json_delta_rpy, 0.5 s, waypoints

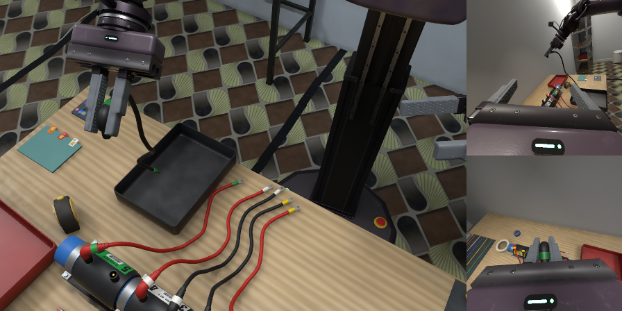R 610 -304 454, 82 15 -56, 17 -98 -1, 17. L 461 76 465, 41 -91 -7, -85 -36 -39, 110. Camera 889 -1 875, -56 -24 -79, -39 92 0

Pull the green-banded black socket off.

{"right": {"position": {"x": 0.1, "y": 0.1, "z": 0.0}, "rotation": {"roll": 0.0, "pitch": 0.2, "yaw": -0.1}, "grip": 0.00}, "left": {"position": {"x": 0.5, "y": 0.3, "z": -0.1}}}
